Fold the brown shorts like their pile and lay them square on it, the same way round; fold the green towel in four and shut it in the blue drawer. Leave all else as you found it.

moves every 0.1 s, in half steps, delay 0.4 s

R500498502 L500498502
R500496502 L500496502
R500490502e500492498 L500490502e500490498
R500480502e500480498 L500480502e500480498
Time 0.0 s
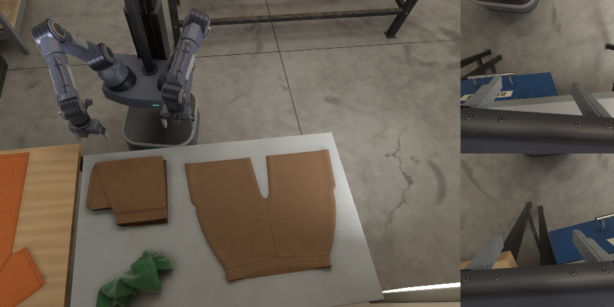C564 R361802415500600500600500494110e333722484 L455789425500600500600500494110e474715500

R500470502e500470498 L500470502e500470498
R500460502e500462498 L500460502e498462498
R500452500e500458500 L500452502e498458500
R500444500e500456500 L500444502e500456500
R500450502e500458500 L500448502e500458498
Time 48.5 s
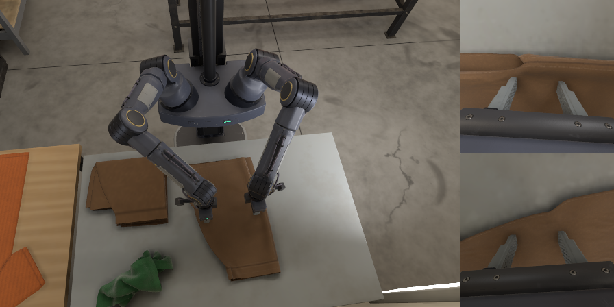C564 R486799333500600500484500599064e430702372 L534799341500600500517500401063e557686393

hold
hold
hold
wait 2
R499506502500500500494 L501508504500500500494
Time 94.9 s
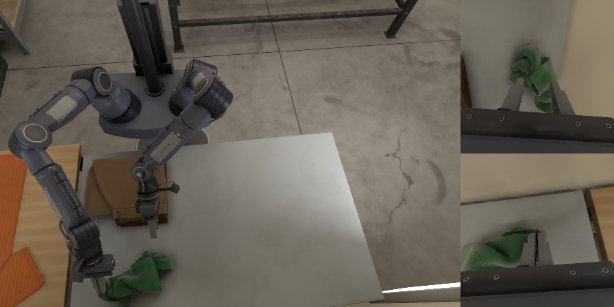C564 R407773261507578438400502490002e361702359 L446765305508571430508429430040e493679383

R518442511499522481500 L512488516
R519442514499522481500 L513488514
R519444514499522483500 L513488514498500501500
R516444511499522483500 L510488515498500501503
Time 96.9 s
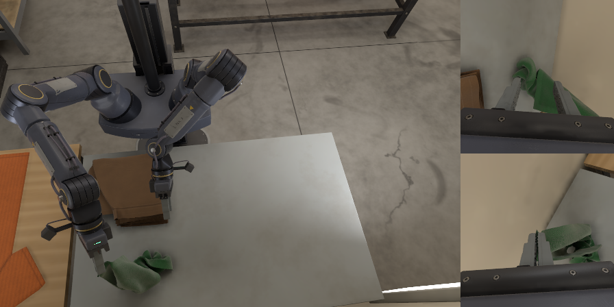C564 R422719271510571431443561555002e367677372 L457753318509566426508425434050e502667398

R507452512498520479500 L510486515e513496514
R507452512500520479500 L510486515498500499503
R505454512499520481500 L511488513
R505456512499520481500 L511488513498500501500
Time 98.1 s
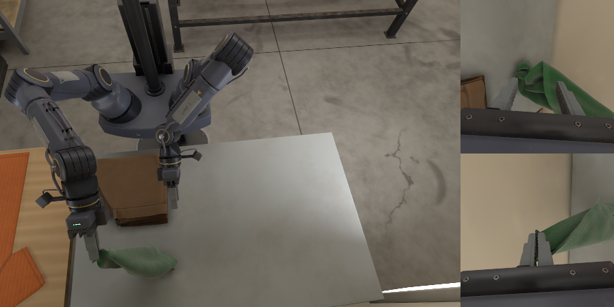C564 R426695276509567426492574566002e372669379 L463747325509564424508423436059e507662408

hold
L497498503
hold
hold
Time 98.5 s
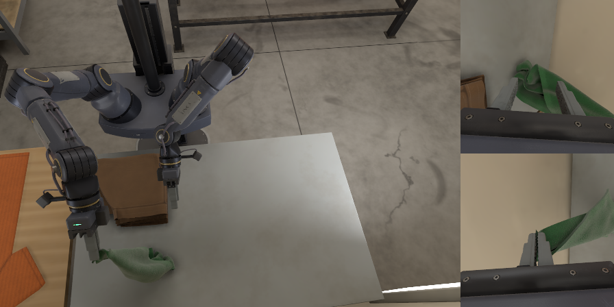C564 R426695276509567426492574566002e372669379 L463747325509564424508423436059e507662408

hold
hold
R499492502 L499494502
R499480502e495490494 L499482502e499484498
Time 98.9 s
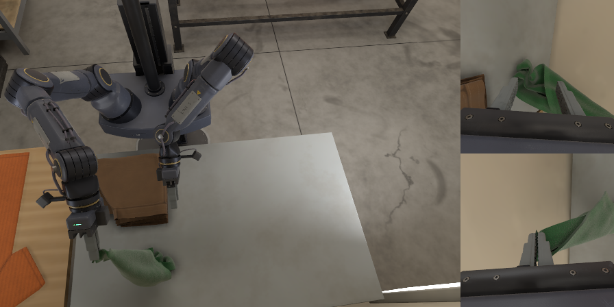C564 R426695276509567426492574566002e372669379 L463747325509564424508423436059e507662408

R501464504e495470494 L499464502e499466496
R499450504e499456498 L499450502e501454498
R499446504e502456499 L499448502e499454502
R499448502e503458497 L499448502e499456502
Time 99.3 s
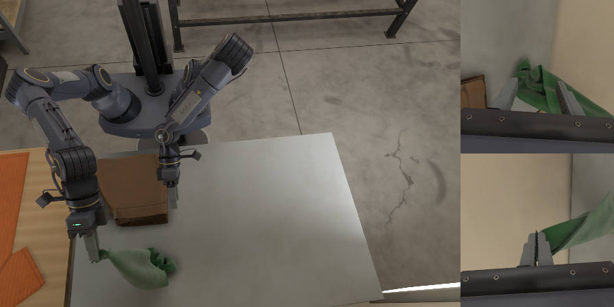C564 R426694276509567426492574566002e372669379 L463747325509564424508423436059e507662408

R499450502e502458499 L499450502e500456500
R499464502e499460498 L501464502e500462494
R499480502e496470499 L501480502e499474489
L499494502e500492492
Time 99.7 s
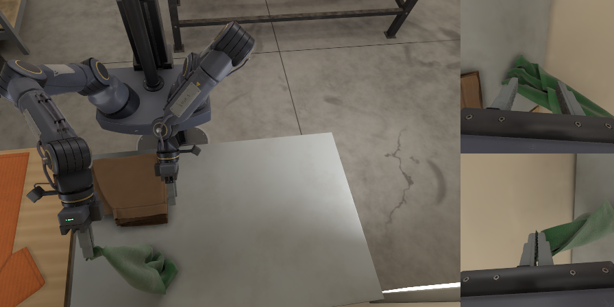C564 R426684276509567426492574566002e372662379 L463737325509564424508423436059e507653409

R499498502
hold
hold
hold
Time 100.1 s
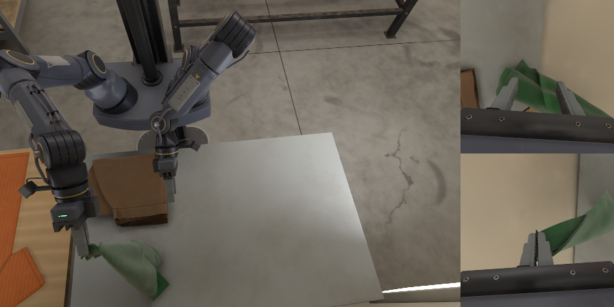C564 R426678276509567426492574566002e372653378 L463730325509564424508423436059e507645408

B500502500
B500509500
B500518500
B500528500
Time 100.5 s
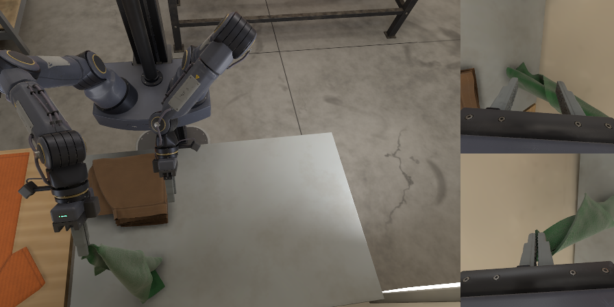C564 R426678276509567426492574566002e372653378 L463731325509564424508423436059e507645408

B500537500
B499547500
B499552500
B500559499
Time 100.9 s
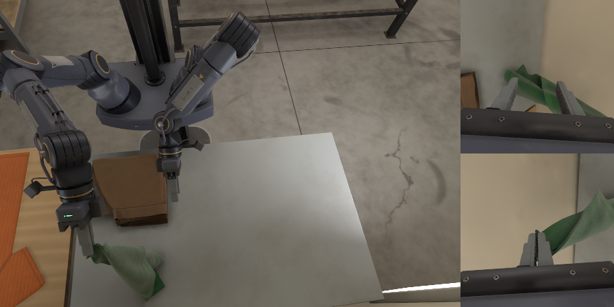C564 R430678276509567426492574566002e375653379 L467730326509564424507423436059e510645408

B500565499
B500568500
B499571500
B499571500
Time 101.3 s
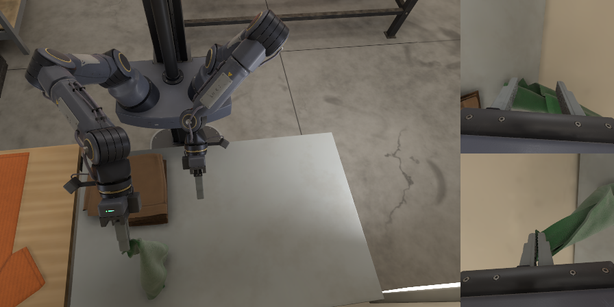C564 R451678279509567426492574566002e393653381 L487730328509564424507423436059e528645411

B499571499
B500568500
B500566500
B500560500
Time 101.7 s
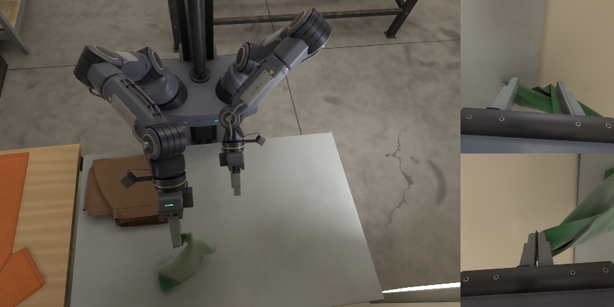C564 R479678282508567426492574567002e421653385 L516731332509564424507423436059e556645414

B499554499
B499548499
B500540500
B500531500
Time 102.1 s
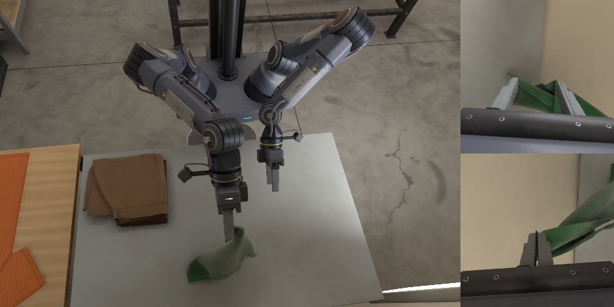C564 R508678286508567426492574566002e450653388 L545731335509564424508423436059e585645418

B500522500
B500512500
hold
hold
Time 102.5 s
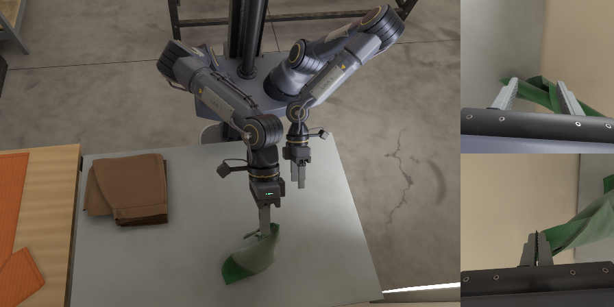C564 R527678288508567426492574566002e470653391 L564730338509564424507423436059e606645420

hold
hold
hold
hold
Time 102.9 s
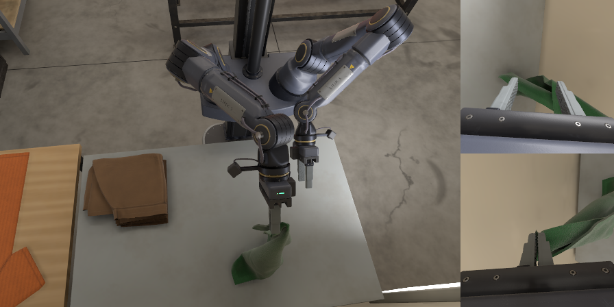C564 R531678289508567426492574566002e477653392 L568731338509564424507423436059e612645421

hold
hold
hold
R500490506501504496500 L496494505499498504500
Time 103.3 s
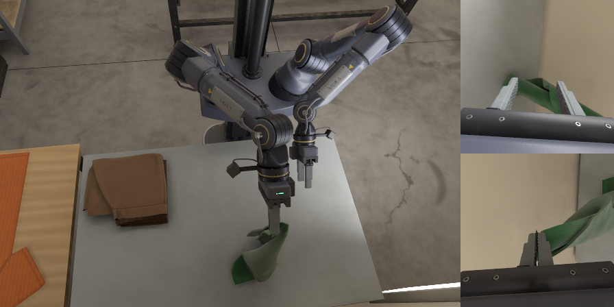C564 R531678289508567426492574566002e477653391 L568731338509564424507423436059e612645421

R502482509500508492500 L493490509497496510500
R504472514502512486500 L490486512496492515500
R505468518503516482500 L488484513495490519500
R505464518503516482500 L488482513495490519500
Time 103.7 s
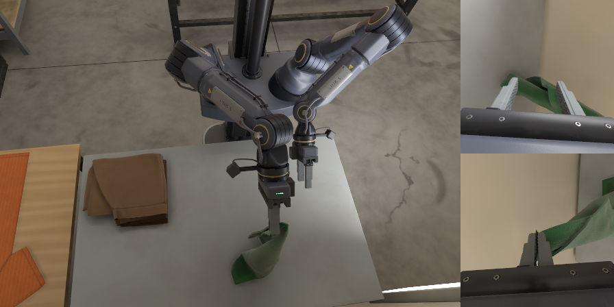C564 R531678289508567426493574567002e477653391 L567730338509564424508423436059e612645421

R505464518503516482500 L488480513495490519500
R505468518503518482500 L488480513494490521500
R505470518503518482500 L488482513492490521500
R504470516503516482500 L488482513495488519500
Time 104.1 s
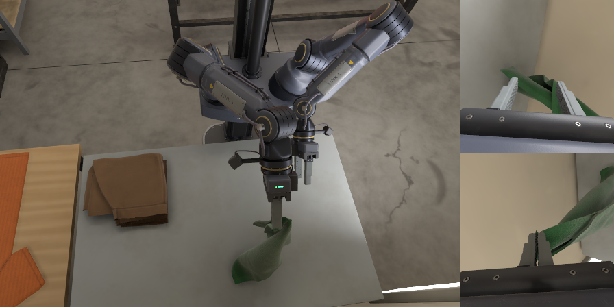C564 R532673291508568427507573568002e478652393 L565728340506563422520423440059e612644423

R504472516504516480500 L485482515495488519500
R503474518504518480500 L484480514494490521500
R505476518503518482500 L486480513494490521500
R505478518503516482500 L487480511494490521500
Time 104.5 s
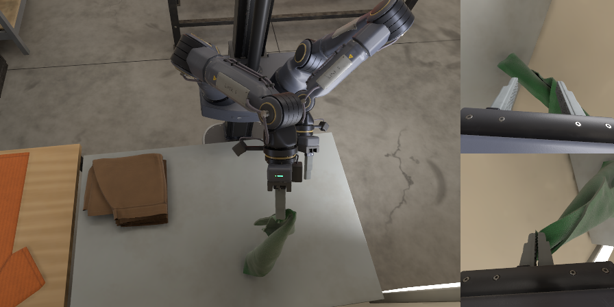C564 R533666294508568427524569568002e480650394 L563724342503559420536424445059e613643426

R503480518504516480500 L486482513494490521500
R503482518504518480500 L486482513495490519500
R503484518503518482500 L486480513495488519500
R503486518503518482500 L487480511494488521500
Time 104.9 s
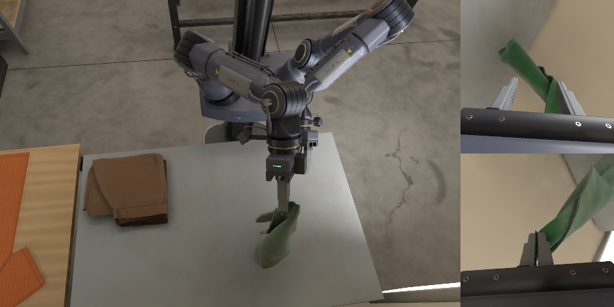C564 R534661297508569428541563565002e482649396 L560720345500557418552429452059e613642428

R501486517503518482500 L487482511494490521500
R503486518503518482500 L487482511495492519500
R503488518501518482500 L486482513494492521500
R503488518501518482500 L484480512496492522500
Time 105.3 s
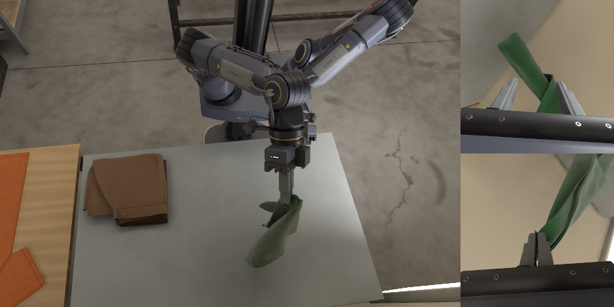C564 R535658301508570429558555561002e483648397 L557716347499553415565436459059e613641430

R501488517502516484500 L484480512496492522500
R501488517503516482500 L485480510495494524500
R504488516503518482500 L485482510495494524500
R504488516503518482500 L485482510496494522500
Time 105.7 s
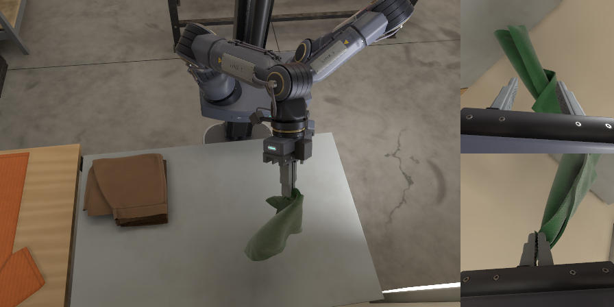C564 R536655304508570429572545553002e483646399 L554713349497549413577446466059e613640432

R503490518503518482500 L485482510496494522500
R501490517501518482500 L485482510496494522500
R501492517501518482500 L484480512496494522500
R501492517501518482500 L482480512495494524500
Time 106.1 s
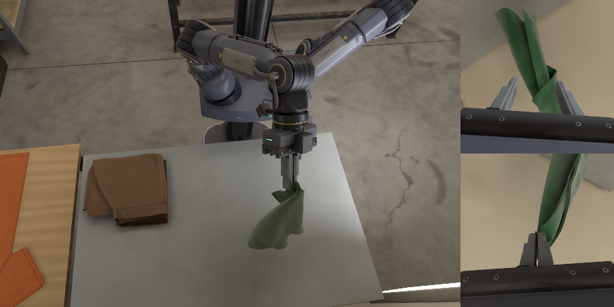C564 R536653307508570429583535544002e484645401 L551709351493546411587459472059e613639434

R501492517503518482500 L483482510495494524500
R501494517503516482500 L485482508496494522500
R502494515503518482500 L485482510498494522500
R501494517503518482500e496500501 L483480510496494522500
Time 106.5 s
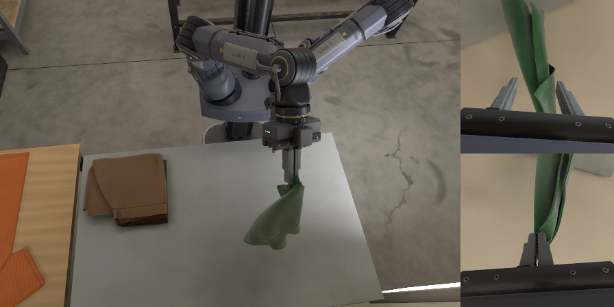C564 R537652310508570429592522533002e484644403 L548705353490542410593473477059e613639435

R501494517503518482500 L483482510496494522500
R499498512502514486500 L488486507497494518500
R499498510501510490500 L492488506498496514500
hold
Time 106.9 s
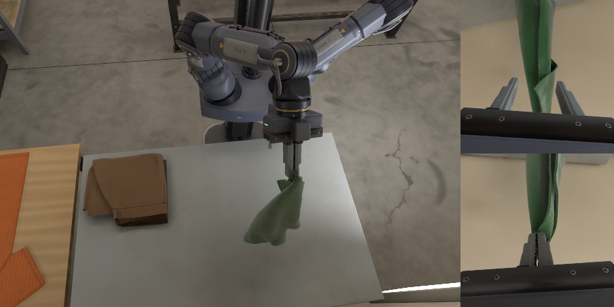C564 R537651312508571430597510521002e483643404 L545702354488538408598488482059e613639436

R501498504499502498500 L497496503
hold
hold
L499500502
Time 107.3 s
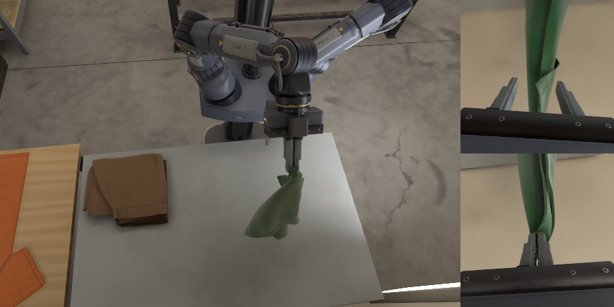C564 R537650314508571430599500512002e482642405 L542699355486534407599500486059e612639435

hold
R499498504
hold
hold
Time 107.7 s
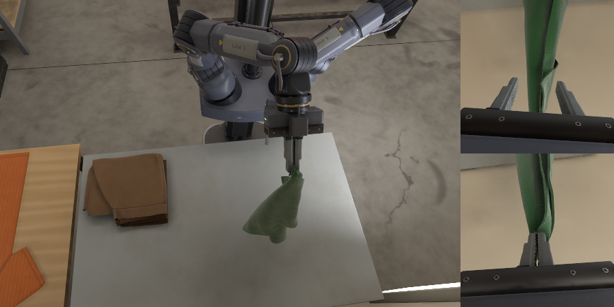C564 R538650315508571430599500512002e482642406 L542699355486534407599500486059e612639435

hold
hold
L496492493499494502497
L492486483499488502492
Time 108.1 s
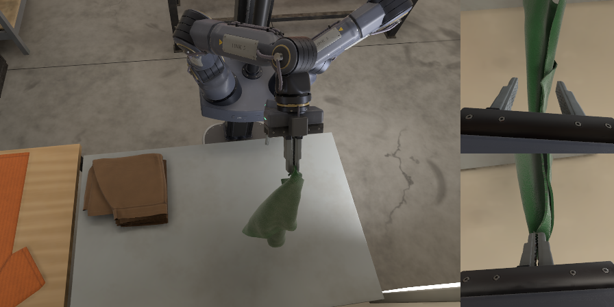C564 R538650315508571430599500512002e482642406 L542699355486534407599500485059e612639435

L490484470500484500500
L492482462501480498487
L493482460500476500500
R499498504 L494486461498476499494
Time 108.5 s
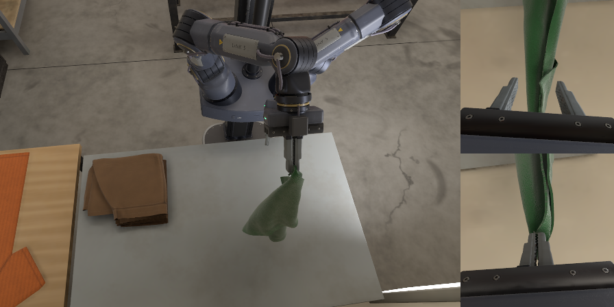C564 R538650315508570430599500512002e482642406 L542698354489534407599501488059e612639434

L497490460498476499500
L498492462500478500496
L500494463500480500500
L503496461500482500500
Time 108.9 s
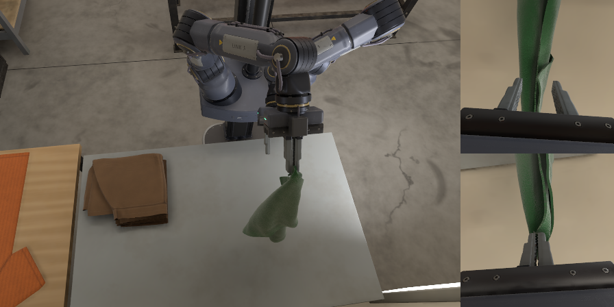C564 R538650315508571430599500512002e482642406 L540695346503535406600500504041e606641425

L505502460e485520465
L505506460498496499500e496520470
L509512461
L510514463
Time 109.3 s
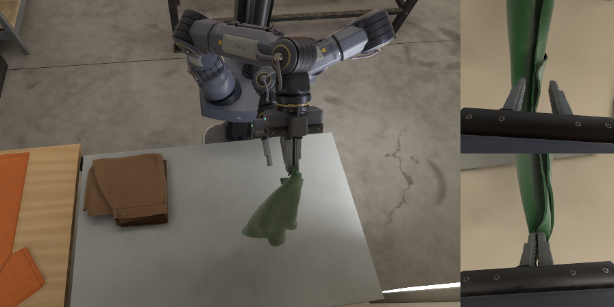C564 R537650315508571430599500512002e482642406 L540694337518535408598500519036e599644416

L513514468
L510512478
L505506491
L502500499
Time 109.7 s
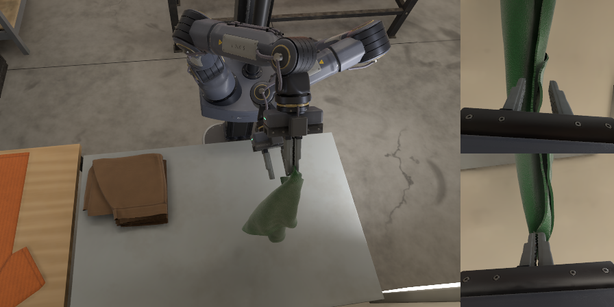C564 R537650315508571430599500512002e482642406 L541696328521534408597500523036e597648410

hold
hold
hold
hold
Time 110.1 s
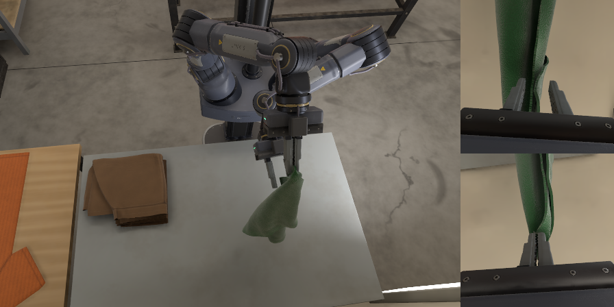C564 R537650315508571430599500512002e482642406 L543698324521534408597500522036e597650407

hold
hold
hold
hold
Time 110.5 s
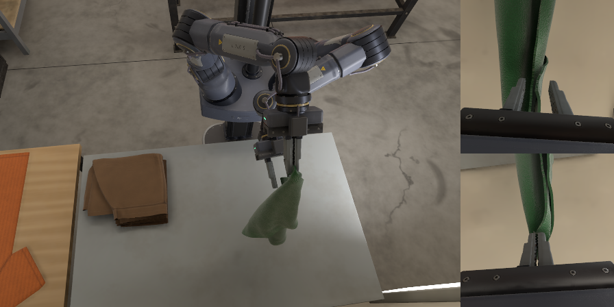C564 R537650315508571430599500512002e482642406 L543698324521534408597500522036e597650407

hold
hold
hold
hold
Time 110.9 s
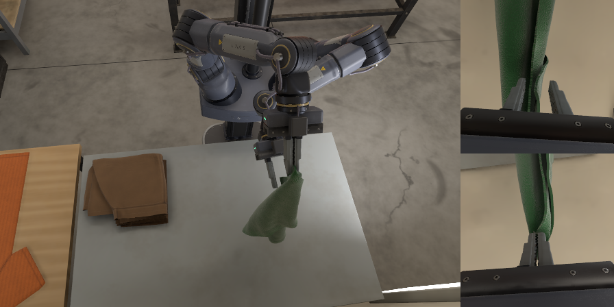C564 R537650315508571430599500512002e482642406 L543698324521534408597500522036e597650407

hold
hold
hold
hold
hold
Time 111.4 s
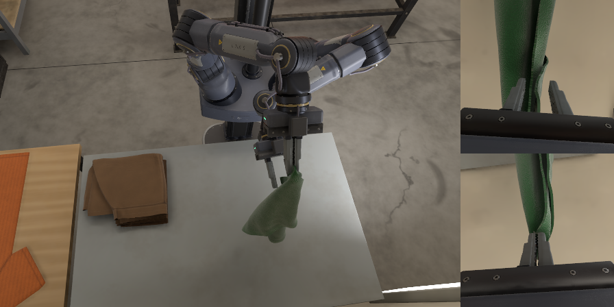C564 R537650315508571430599500512002e482642406 L543698324521534408597500522036e597650407

hold
L501500498500500500492
L501500496500500500485
L501502496
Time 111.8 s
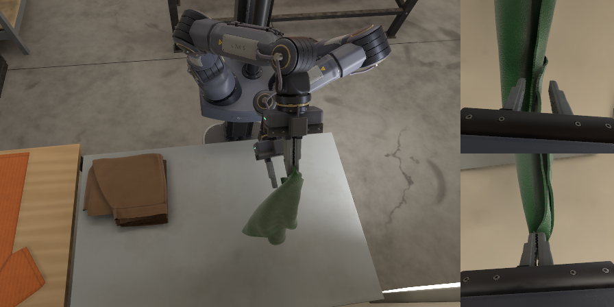C564 R537650315508571430599500512002e482642406 L543698324521534408597500522036e597650407

L501500498
hold
L502498501
L501500502500500500493
hold
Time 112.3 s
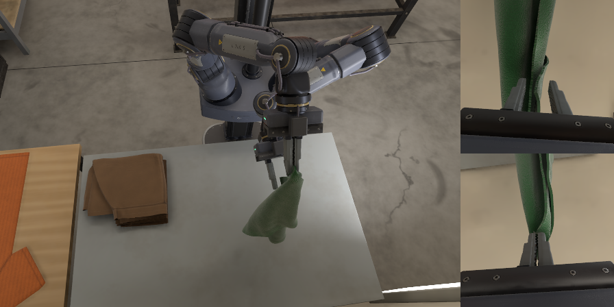C564 R537650315508571430599500512002e482642406 L543698323521534408597500522028e597650407

L499498502500500500494
L499498502
hold
L499498504499500502495
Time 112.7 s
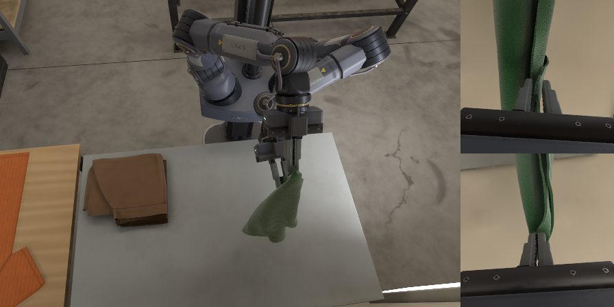C564 R537650315508571430599500512002e482642406 L543698322521534408597500522014e597650407

hold
L501498502500500500500
hold
hold
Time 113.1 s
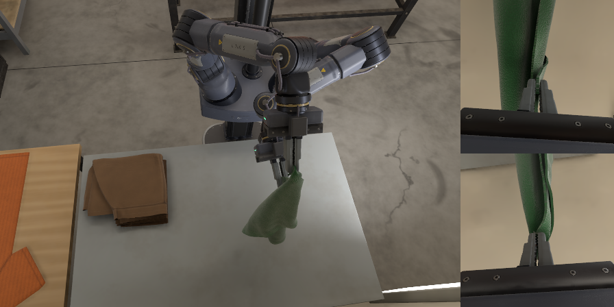C564 R537650315508571430599500512002e482642406 L543698322521534408597500522007e597650407

hold
hold
hold
hold
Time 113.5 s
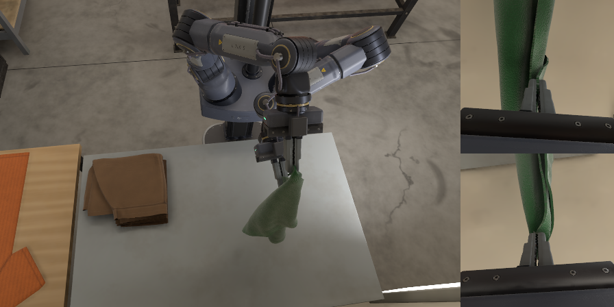C564 R537650315508571430599500512002e482642406 L543698322521534408597500522003e597650407

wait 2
R499498504499496504500 L505496504501502496500
R497500503500490508500 L513494506505504491500
R495500503499482512500 L520490510508506486500
R493500502498478514500 L524488511511508482500
R493502504497476518500 L526486512514510481500
R493502504497476518500 L528486512514510481500
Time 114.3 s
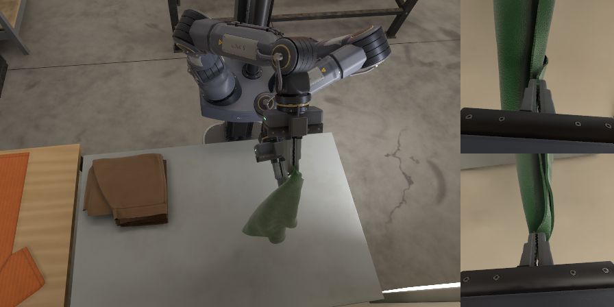C564 R537650315509571430599501513002e481642406 L544698322521534408598499522003e598650407

R493504504497476518500 L526484512511508482500
R493504504499476518500 L526484512512508480500
R491504504499476518500 L523484513514508481500
R493504504497474518500 L523484513514510481500
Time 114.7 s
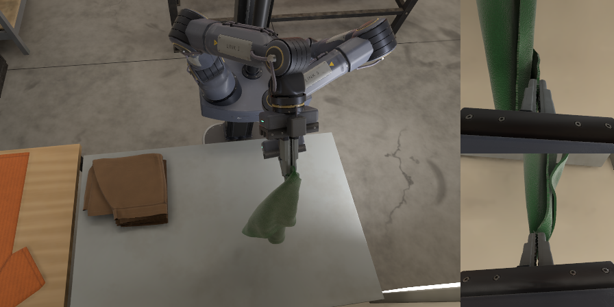C564 R536651315511571430596512527002e479642406 L548696324520539410598486516003e602647412

R491504504497474518500 L523484513512510480500
R491504504497476518500 L523482513512510480500
R491504504499476518500 L521482512512508480500
R491506504499476518500 L517484513512508480500
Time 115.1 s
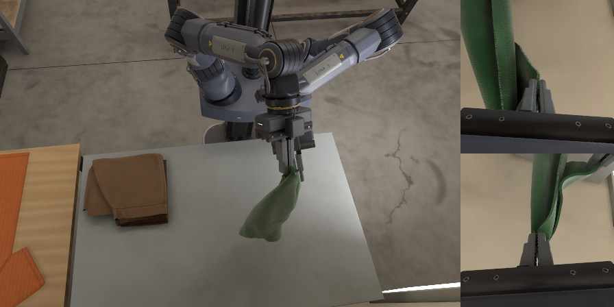C564 R534652315514572432587524543002e476642406 L554693326520545413596472508003e605645417

R489506503497476518500 L517482513512508479500
R489506503497476518500 L517482513512508480500
R490506506497474518500 L515480515512510480500
R490506506497474518500 L512480516514510481500
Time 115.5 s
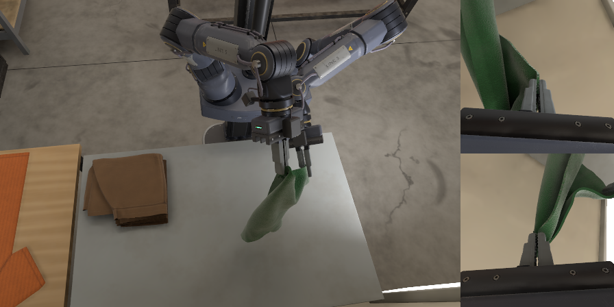C564 R533653315517573433574535557002e473642407 L558690328521549416591459498003e608643422

R488506505498476516500 L510482515516510482500
R489506503498476516500 L510482515515510483500
R491506504496474515500 L508482515515510485500
R489508503496474515500 L508480515516512486500
